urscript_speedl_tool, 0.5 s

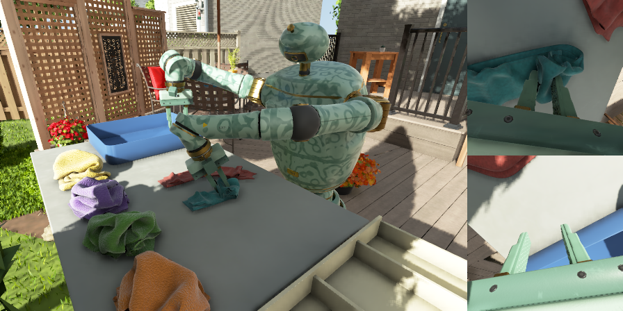R -203 283 962, 0 100 0, -95 0 -33, 46. L -33 399 706, 42 90 13, 86 -44 27, 20. Base. Camera 1232, 0 39 92, 100 -1 0

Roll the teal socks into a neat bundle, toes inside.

speedl(in_tool([0.000, 0.000, 0.000, 0.00, 0.00, 0.00]), a=5) # right
rq_move(149) # right
speedl(in_tool([0.000, -0.013, -0.025, 0.15, -0.01, 0.00]), a=5) # left
rq_move(184) # left
set_base([0.000, 0.000, 0.000])
